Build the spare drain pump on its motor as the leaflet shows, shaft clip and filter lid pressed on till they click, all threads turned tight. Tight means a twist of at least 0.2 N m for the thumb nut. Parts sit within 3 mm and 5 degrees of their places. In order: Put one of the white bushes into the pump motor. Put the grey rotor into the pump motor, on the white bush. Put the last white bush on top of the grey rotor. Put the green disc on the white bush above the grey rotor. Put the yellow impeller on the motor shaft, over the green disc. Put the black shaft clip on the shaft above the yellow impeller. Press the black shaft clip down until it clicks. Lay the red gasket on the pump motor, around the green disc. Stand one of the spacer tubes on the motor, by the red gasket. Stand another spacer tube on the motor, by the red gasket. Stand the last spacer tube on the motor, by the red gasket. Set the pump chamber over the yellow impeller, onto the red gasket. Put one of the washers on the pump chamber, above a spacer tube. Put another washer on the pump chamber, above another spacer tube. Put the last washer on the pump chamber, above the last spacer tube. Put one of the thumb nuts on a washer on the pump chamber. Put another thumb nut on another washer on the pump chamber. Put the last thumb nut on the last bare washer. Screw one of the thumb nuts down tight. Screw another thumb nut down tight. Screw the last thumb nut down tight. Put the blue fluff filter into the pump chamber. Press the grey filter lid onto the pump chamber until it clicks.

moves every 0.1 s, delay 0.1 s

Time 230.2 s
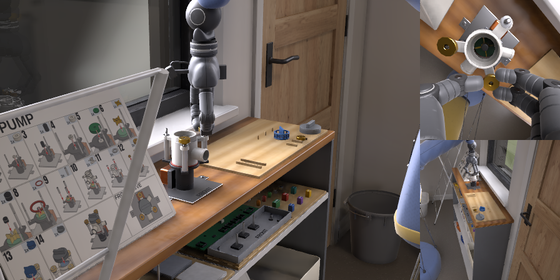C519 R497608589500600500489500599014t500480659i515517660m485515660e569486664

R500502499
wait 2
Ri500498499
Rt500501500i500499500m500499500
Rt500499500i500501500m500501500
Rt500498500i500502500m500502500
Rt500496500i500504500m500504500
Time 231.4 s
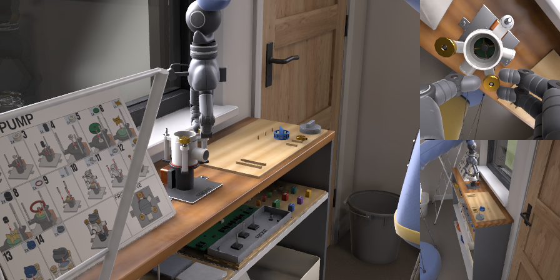C519 R497609589500600500489500599026t500474659i515523660m485523660e568487664

hold
R500498499
R500495499
R500492499
R500488498
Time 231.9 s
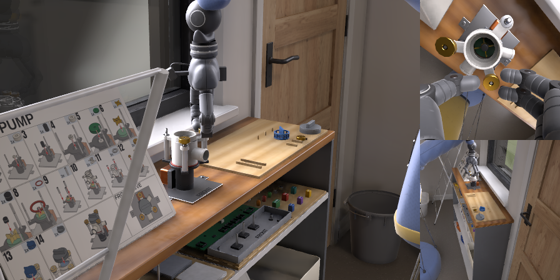C519 R497608589500600500489500599028t500473659i515524660m485524660e569486664

R500486498
R500490498
hold
R500499499
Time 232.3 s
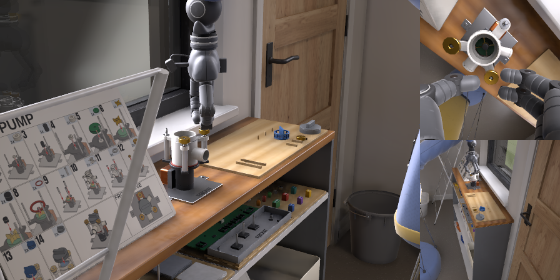C519 R497603589500600500489500599028t500473659i515524660m485524660e570484663

hold
R501498499i500501500m500501500
R505494503
R510491509
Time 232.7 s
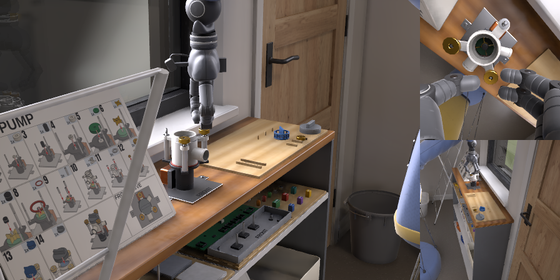C519 R497603589500600500489500599029t500473659i515524660m485524660e570484664

R518495519500502500500
R526503529500505500500e523501528
R533511537500510500500
R537515541500512500500
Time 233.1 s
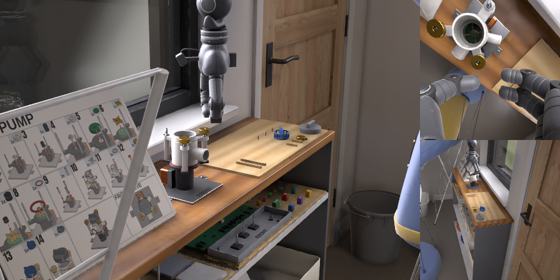C519 R504602597500600500492500600029t500473659i515525660m485525660e578483672

R538517543500512499500
R538518543501511499500e534513538
R539518543501511499500e537512536
R539517542501510499500e539514536
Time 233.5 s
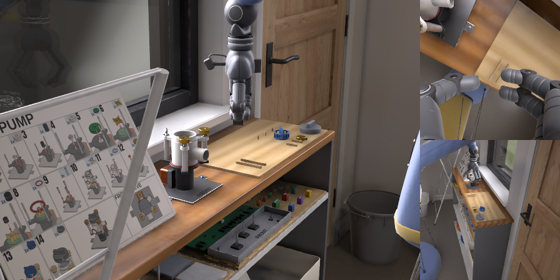C519 R520610616500600500510500600029t500473659i515525660m485525660e592488690

R539517542500510499500e542516536
R539517544500510500500e545517534
R538517544501510500500e546518532
R539517543501510499500e547520530
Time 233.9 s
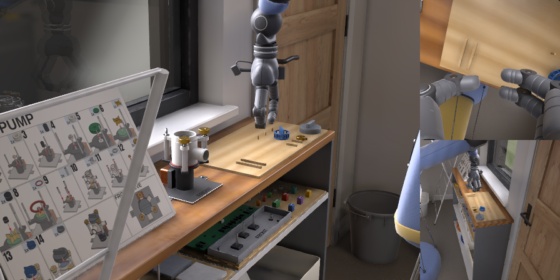C519 R536618636499600499525501597029t500473659i515525660m485525660e611494706

R539517543501510499500e549520528
R538517543501510500500e551520525
R535516539501510500500e549520521
R530513533501508499500e543519518
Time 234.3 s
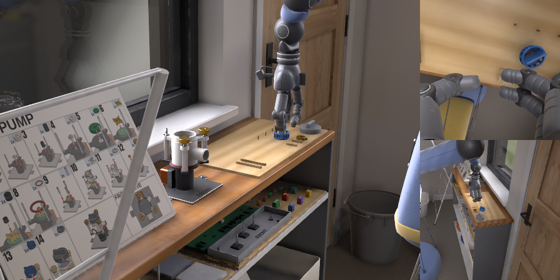C519 R553626655499600499539501592029t500473659i515525660m485525660e633502718

R523509524501506499500e532514512
R515505515501504499500
R507502507
hold
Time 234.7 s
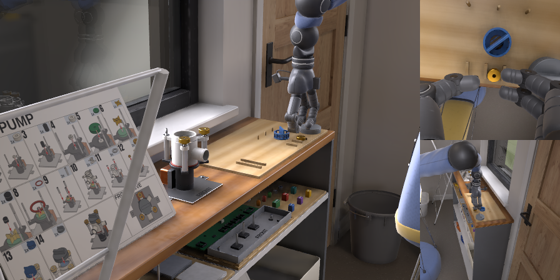C519 R563631667500600499548501588029t500473659i515525660m485525660e647508724

hold
hold
R500502498
R501505497
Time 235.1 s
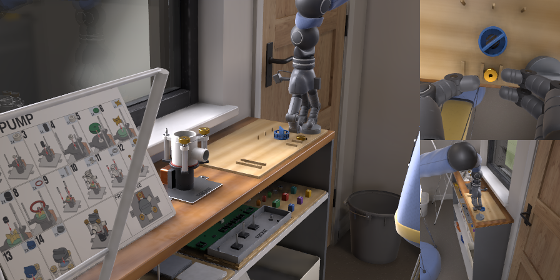C519 R563631668500600500548500587029t500473659i515525660m485525660e647508724

R501509497
R500510498
R500510499
R500507499
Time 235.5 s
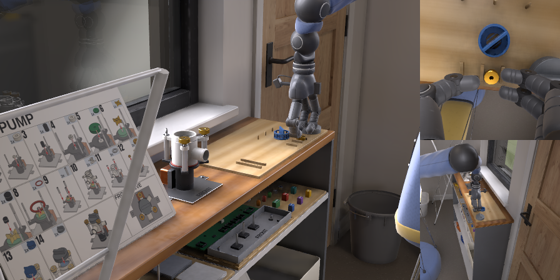C519 R564635668500600500548500587029t500473659i515525660m485525660e646511724

R500504499
R501503498
hold
hold
